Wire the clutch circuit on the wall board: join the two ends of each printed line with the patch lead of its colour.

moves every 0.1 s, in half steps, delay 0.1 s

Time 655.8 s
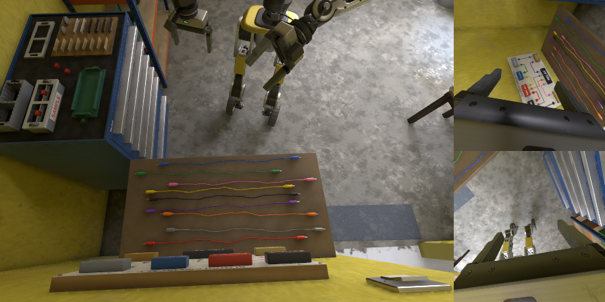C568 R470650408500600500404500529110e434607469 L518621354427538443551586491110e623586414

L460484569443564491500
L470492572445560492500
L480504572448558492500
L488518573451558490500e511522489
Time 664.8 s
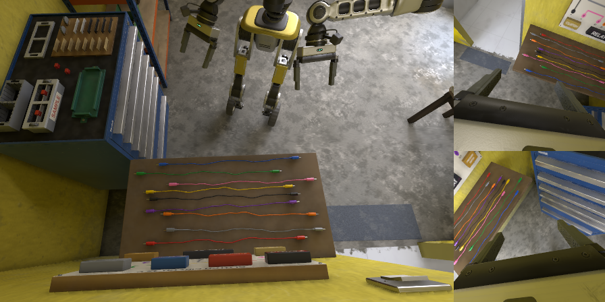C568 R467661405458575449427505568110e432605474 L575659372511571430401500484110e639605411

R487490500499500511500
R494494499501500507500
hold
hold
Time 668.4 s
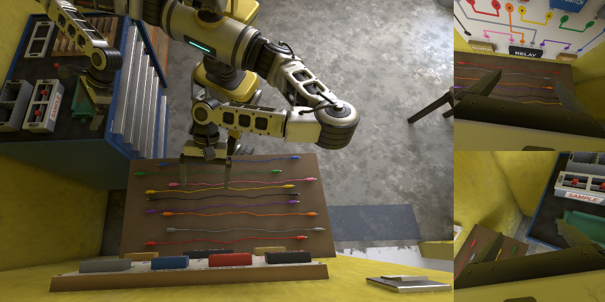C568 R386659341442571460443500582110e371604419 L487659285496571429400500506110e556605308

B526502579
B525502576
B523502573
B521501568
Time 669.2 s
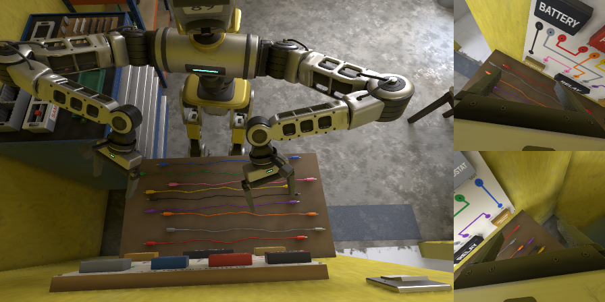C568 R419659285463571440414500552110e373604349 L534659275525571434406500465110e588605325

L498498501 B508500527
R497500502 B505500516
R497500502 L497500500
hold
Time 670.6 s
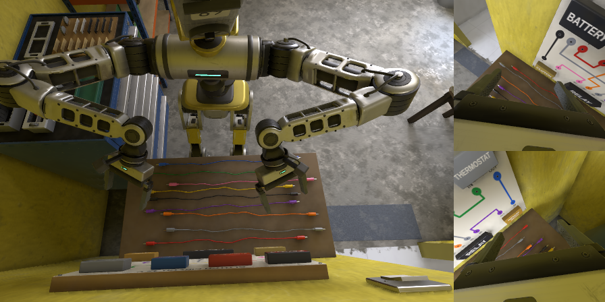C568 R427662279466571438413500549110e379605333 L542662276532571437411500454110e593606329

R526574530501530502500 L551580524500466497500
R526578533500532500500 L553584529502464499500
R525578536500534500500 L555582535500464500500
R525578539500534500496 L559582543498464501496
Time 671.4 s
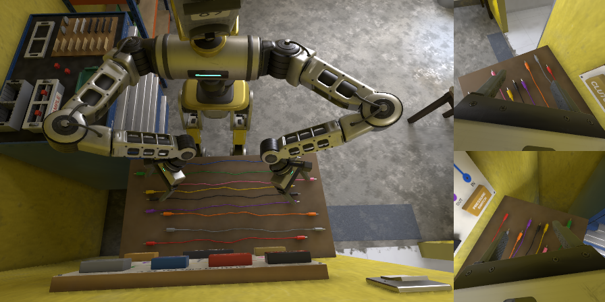C568 R437694293440570461444498583077e407620310 L565696291559571461445500416077e595624326

R528576539499534498460e554566481 L556570555500464500460
R527574538500532500500e557550489 L555568554500464500500
R522568531500528500500e548544493 L552564551500468500500
R514564525499524498500e530546499 L548558542500472500500e518538524
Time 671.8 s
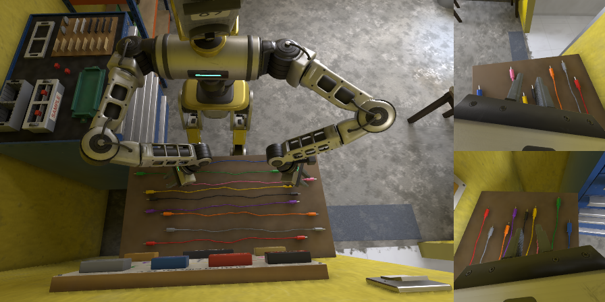C568 R444712303432570479469499595026e422636306 L579713305568570481473500404026e600634330

R502554516499518498500 L541550526500480500500e521532527
R492542506499510498500 L534540514500488500500e513524520
R488526501 L523526507e511510514
R487514500 L513512500e505502506
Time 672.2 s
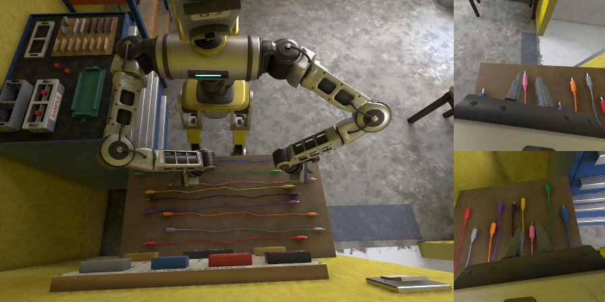C568 R444723306430570486481500598026e424642306 L588723310570570490486500401026e602640334

R494506499502500499500 L506504498
hold
R500500500500500500500
hold
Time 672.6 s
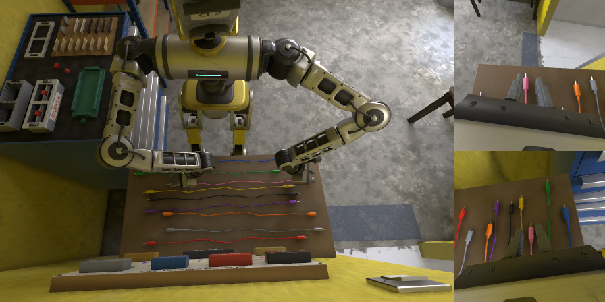C568 R442724306431571486481500598026e423643307 L589724310570570490486500401026e603640334

R499502498 L498502501
R499516498500506500500 L501518502500498500500
R498534497500510500497 L506536501
R496546498500510500500 L504546499500498500500
R496546498500506500500 L503546500
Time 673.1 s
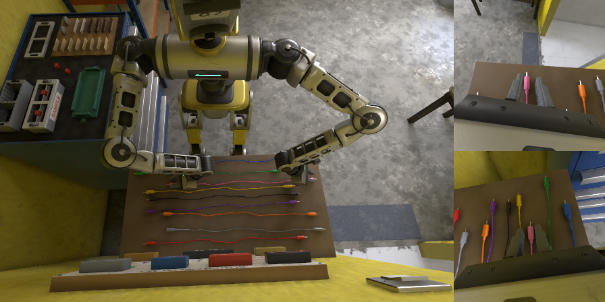C568 R442729305430571490486500599023e423645307 L590729310571570491487500401026e602642333

R499536498500504500500 L501536502
R500524500 L500524500
R500512500 L500512500500500503500
hold
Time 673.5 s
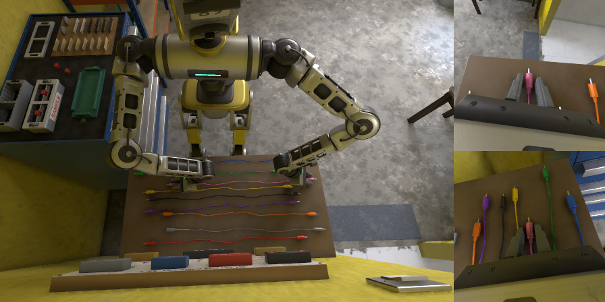C568 R442735305429570491488500599023e425651308 L590735310571570491487500401026e599646331

hold
R501506502500500497477 L497506500501500502474
R501504502 L497504500
hold
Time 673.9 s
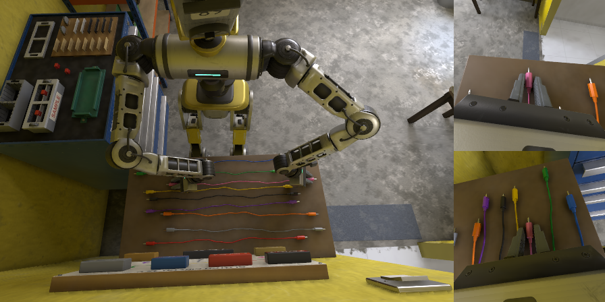C568 R442735305429570491488500599012e425651308 L590735310571570491487500401013e599646331

hold
hold
hold
R500492500 L500492500
R502476499 L498478501
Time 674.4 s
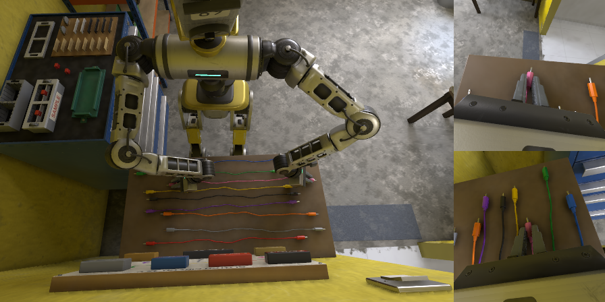C568 R442735305430571492488500599012e425651308 L589735310570570491487500401012e599646331

R504448495500496500500 L496450495498504501500
R505428491497490500500 L493428488497508500500
R508420481494482499500 L486420475497516500500
R511422471493474501500 L479426463497524500500
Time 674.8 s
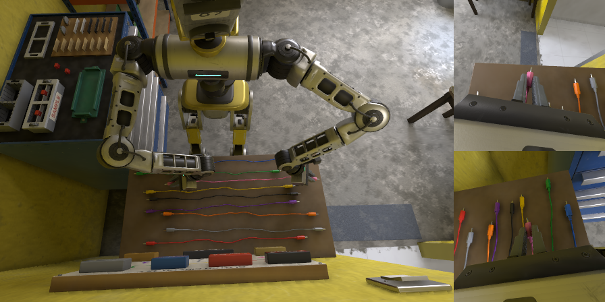C568 R443721303431571485481502598012e422640306 L588721307569571485480499402012e603639336

R515432463492468499500 L474436454497530500500
R519442460490466497500 L471448449496534501500
R526448455490466497500 L465454446496534501500
R532450453492464496500 L461456444496534501500
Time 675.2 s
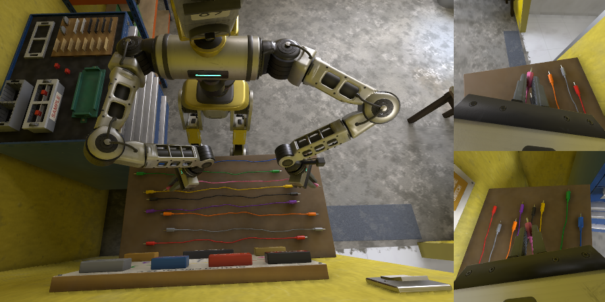C568 R447709296438571466460508591012e422631306 L582710298564571470460496408012e605634337

R536452452491464495500 L457456442497536502500
R539454452491464495500 L453458443497536502500
R543458451492464493500 L449460444495534504500
R548462448492464493500 L446462443495534504500
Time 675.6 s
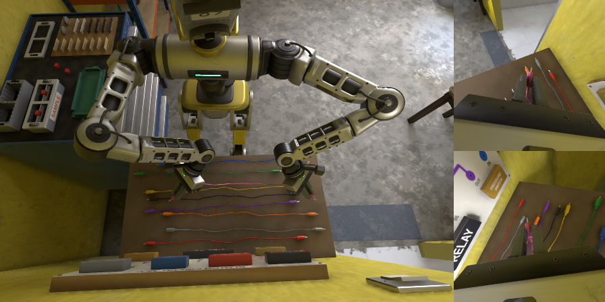C568 R455698285452570446437516576012e422621307 L573701285553570452438493422012e604630336

R551464448492464493500 L444464445497534502500
R555468450493464491500 L441468447497534502500
R558472450493464491500 L437472448498534504500
R559476449494464492500 L435474449498534504500
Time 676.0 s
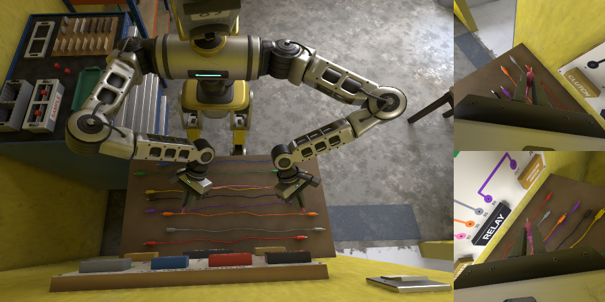C568 R467691274473569432421524556012e421615308 L560693273537570439420490440012e602626333

R563480451495464491500 L435478452498534504500e482480481
R566484454496464488500 L433482456498534504500
R565490457496464488500 L432488462498534504500
R566498461497464490500 L433492466498534504500
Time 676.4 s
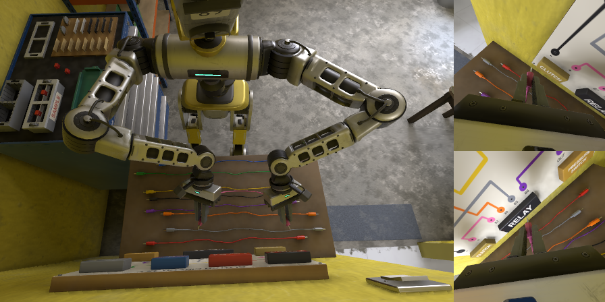C568 R482687262500567426410532529012e420613308 L544688262516570430407487466012e596622327

R567504466497464490500 L434498470499534506500
R564510468499466488500 L434504473499532506500
R557514466499468488500 L439506471498528504500
R547514463498474491500 L453508468500524503500
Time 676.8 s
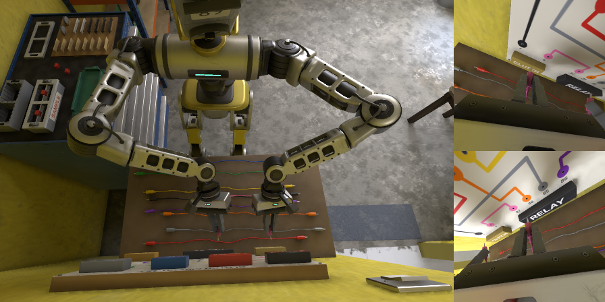C568 R495688256522565427408539507012e421616307 L531689256499570429402484486012e593622324

R530510464501484494500 L470506465500516503500
R517506466500492497500 L485504468498508501500
R506502475 L494502476500504500500
R502502486 L499500486e491490495
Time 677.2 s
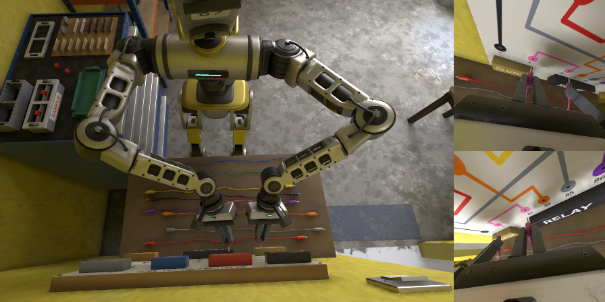C568 R501690248532564430409542497012e423620307 L526690249490569429402483497012e590623320

R499500493500500500500e506494501 Le496492498
R499500498
L502500499
hold
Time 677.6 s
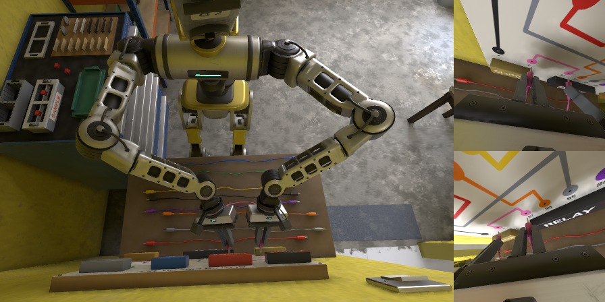C568 R501690247532564430409542497012e424619307 L526690248490570429402483497012e588622320

L500500500
hold
L500500500
R501500492 L501498492
R501498484 L501498484500498500500
R501498482 L501498482
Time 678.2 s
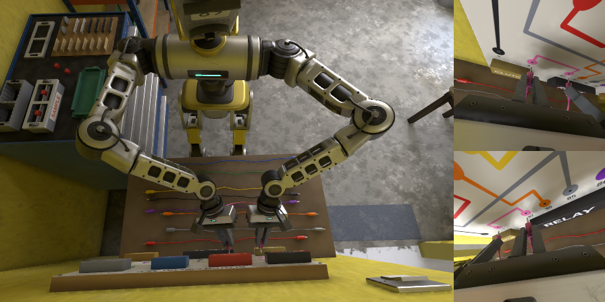C568 R501690246532564430409542497012e424620307 L526690247490570429402483497012e588622319

R501500482 L501500482
R500500480 L502500480
R498500481 L501500482
R498502481 L502500483
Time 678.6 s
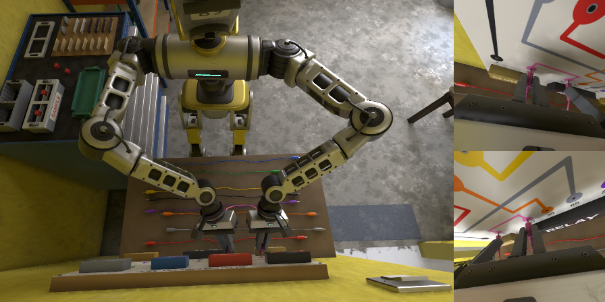C568 R501689243532564430409542497012e426620306 L526689244491570429402483496012e586622318

R497502487497500500500
hold
hold
R495502481 L502500480496498501500
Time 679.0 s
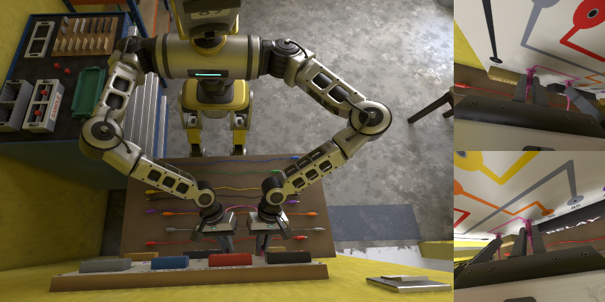C568 R501689242533564430409542496012e425620306 L526689243491570429402483496012e586622318

R494502472497502500500 L505500474
R493502468 L505500468
R492502463496504501500 L507500464
hold
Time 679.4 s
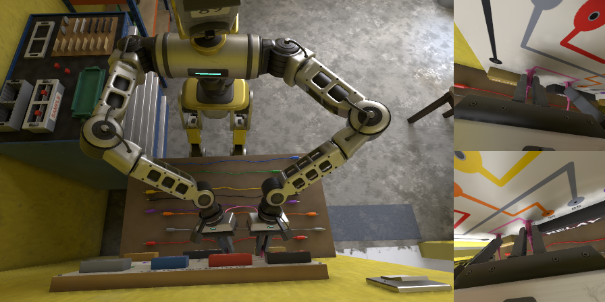C568 R501689241533564431410543496012e426621306 L526689242490570429402482496012e586622317

hold
hold
hold
R496500488498504501500 L503500488
R498500501500502500500 L500500500496498498500
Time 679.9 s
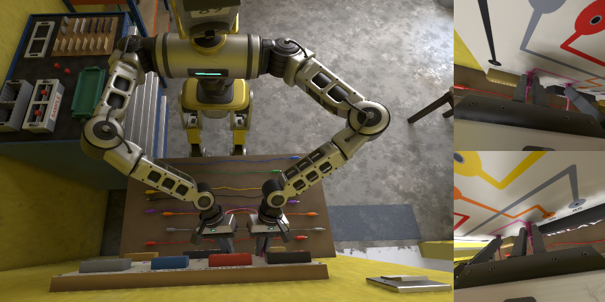C568 R501690241533564430410543496012e426621306 L526690241490570430402482496012e585622317

R500500503 L500500503499500498500
R500500503
hold
hold
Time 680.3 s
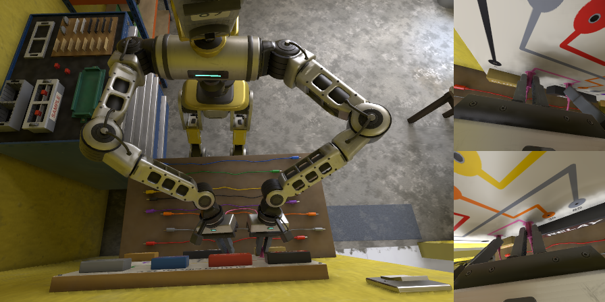C568 R501690241533564430410543496012e425621306 L526690241491570429402483496012e586622317

hold
hold
L498500504
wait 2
R498500504501500502510 L499500506500500500510
hold
R498496507 L499496506
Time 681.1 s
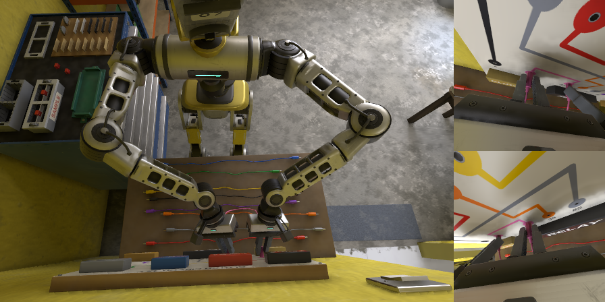C568 R501690241532564430409542497022e426620306 L526690242491570429402483496022e586622318

R496492508 L502492509
R488488517500502500500 L507488522500498500500
R475486532500506503500 L515484542500492500500
R458494538499516506500 L529496553500484497500e523492520
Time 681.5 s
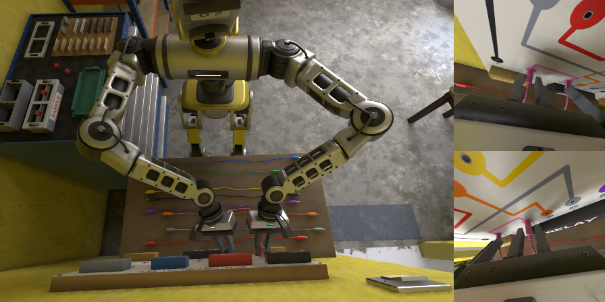C568 R500688243532564430409542497022e424619307 L527688245491570429402483495022e588622319

R443510531500524510500e488486504 L543520558501476494500
R432528520503530513500 L555542554501468492500
R425536511504534515500 L561554546501464492500
R419542507504536515500 L563562542504462492500
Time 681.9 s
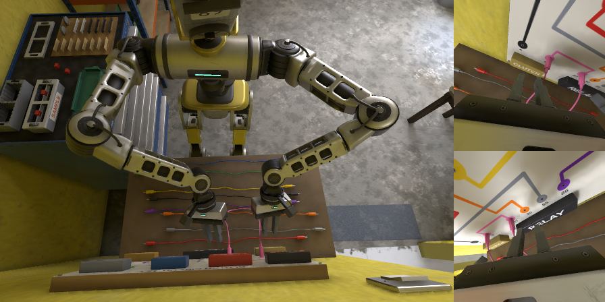C568 R486691250513566426407534515022e420617307 L537693258509570429404487475022e592624322

R418542508504536515500 L565564541504462492500
R416542509505536514500 L565566541504464492500
R416540509505536514500 L565568541504464492500
R416540509508534514506 L563566542505464494506
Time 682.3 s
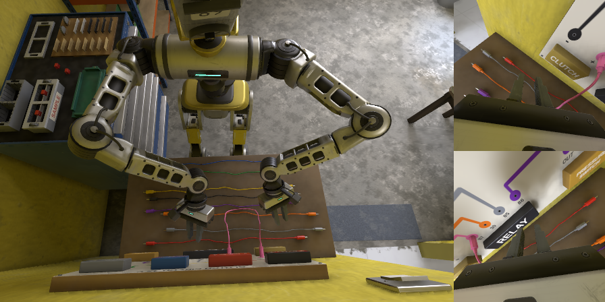C568 R470699251489568428411525538022e419620307 L549705266529571435412493452022e592630322

R418540508508534514500 L562566543504464495500
R416540509509536511509 L560560545504464495507
R417542511509536511500e478542502 L553554545505464496500
R416542509509534511500e471552502 L542542531503466498500
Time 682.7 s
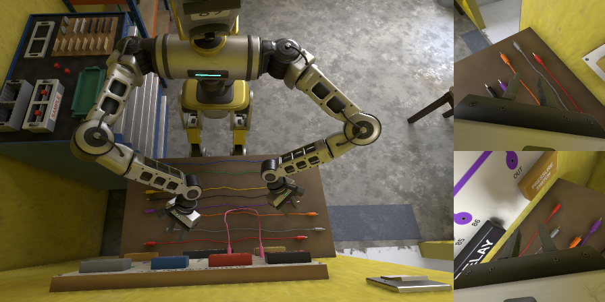C568 R452708253464570438422514561035e418625307 L563719275548571448428498430036e592639322

R418542508510532510500e481544505 L528532506502470499500
R427538506511530507500 L518522474502476499500
R438534502508526507500 L509516440500486500500
R454532500506518505500 L504512421500494500500
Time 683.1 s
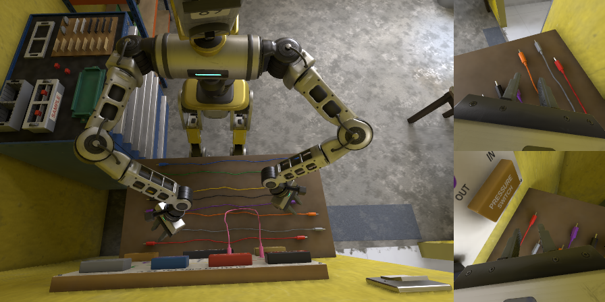C568 R433717255445571456441503581035e413636308 L570727275560570462447500415036e587644319

R470524498504510502500e492526503 L501506420
R481518495501506502500e491524505 L503504432e468504479
R485514494e494522505 L504502446
R489510493500500500500e497512502 L503500462
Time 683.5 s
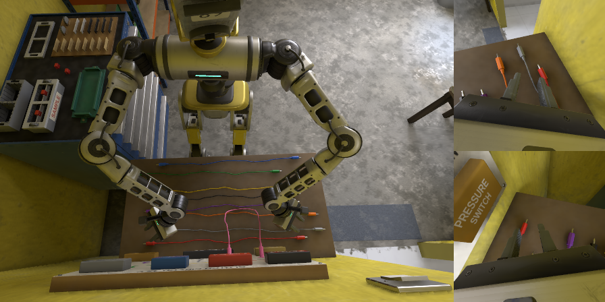C568 R426722254440571463447500585035e412641308 L571729259561570464448500414036e580645315

R491510495e492510503 L504504479
R494504495e494506502 L504502489
hold
R500500500
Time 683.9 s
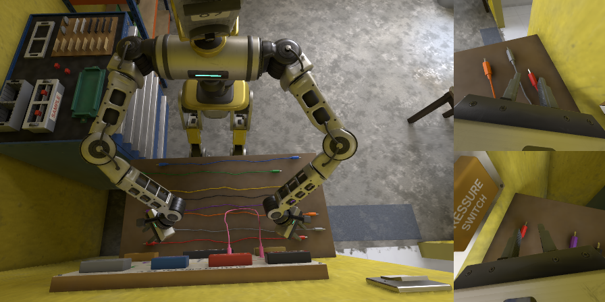C568 R425724253440571463447500585035e411642309 L572729255561571463448500414036e579646314

hold
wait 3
L500500497
hold
hold
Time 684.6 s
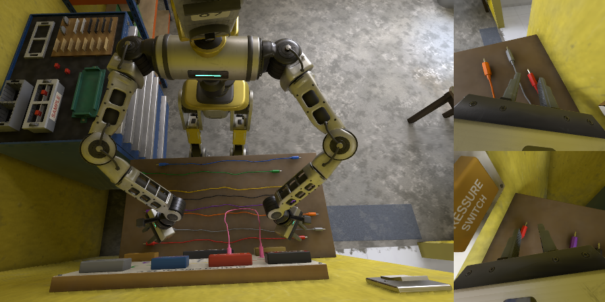C568 R425724253440571463447500585035e411642309 L572729255561571463448500414036e579646314

hold
R502514486500498500500 L499504493500494500500
R504532472500496500500 L499508486500490500500
R501544469500496500500 L499518483500492500500
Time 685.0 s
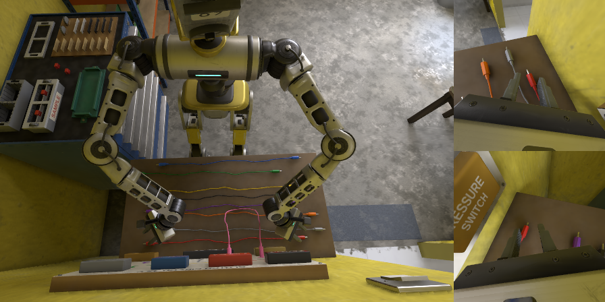C568 R425727250441571462446500584035e414645308 L571730253562571466452500413036e577647313

R502546473500496500500 L501526484500494500500
R502536483 L500526490
R501524492 L499520493
R500512497 L500512497
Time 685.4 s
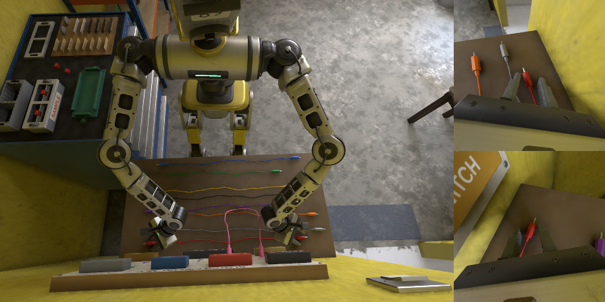C568 R425735246441571461445500583035e418651309 L572735251563571467454500411036e573650312

hold
hold
R502502499500500500465 L500504500500500500465
hold
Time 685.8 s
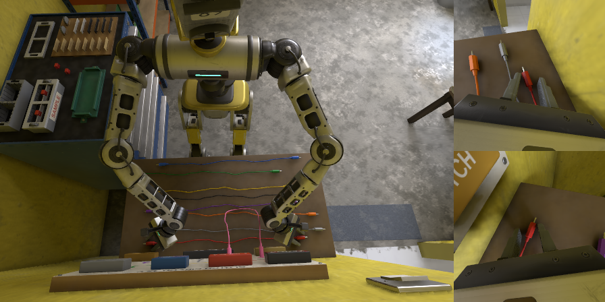C568 R425735246441571461444500583033e419652309 L572735251563570467454500411035e572651312

L499504498501500502500
hold
hold
hold
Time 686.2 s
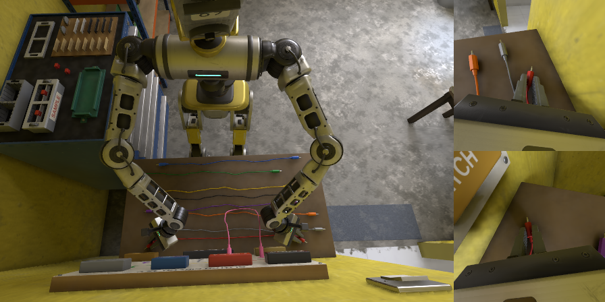C568 R425735246441570460444500583012e419652309 L571735250563571468454500411012e572651312

hold
hold
hold
hold
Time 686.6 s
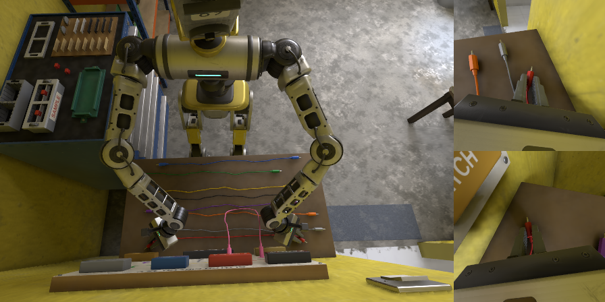C568 R425735246441571460444500583012e419652309 L571735250563571468454500411012e572651312

hold
hold
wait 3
R499494508 L501494507
R498484520 L499484516
